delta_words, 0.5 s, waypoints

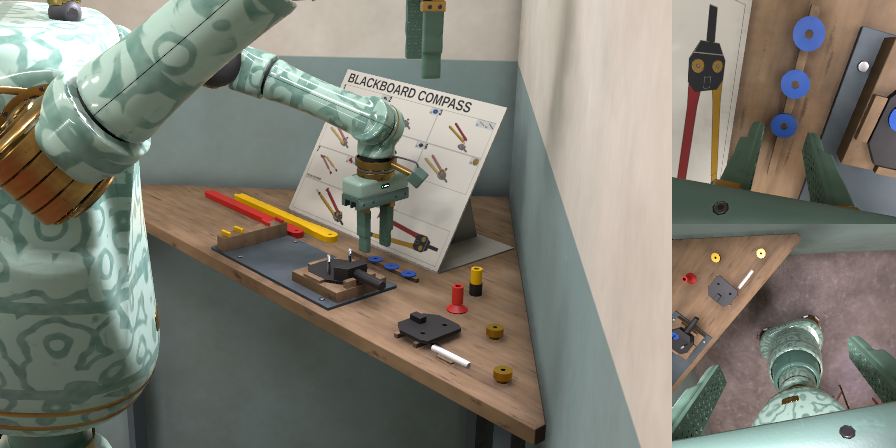R 100 217 1173, 0 100 0, 8 0 -100, 110. L 69 621 1637, 1 100 1, -77 1 -64, 36. Base. Camera 662, 0 34 94, 100 0 0

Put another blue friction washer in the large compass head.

R right 0 L right 1 down 21 near 1 B500500500
